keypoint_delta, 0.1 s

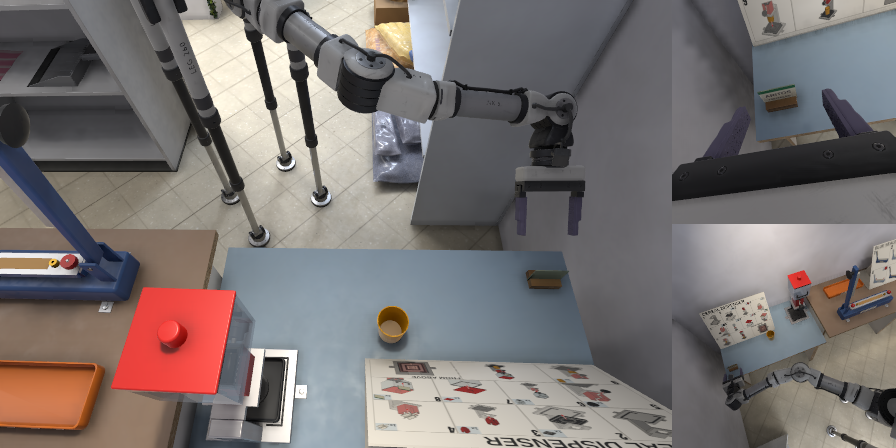R 379 682 385, -2 58 -81, -100 1 3, 86. Base. Camera 1525, -4 86 51, 100 5 0

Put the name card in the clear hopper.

R512508503502500501502500499 B500500500
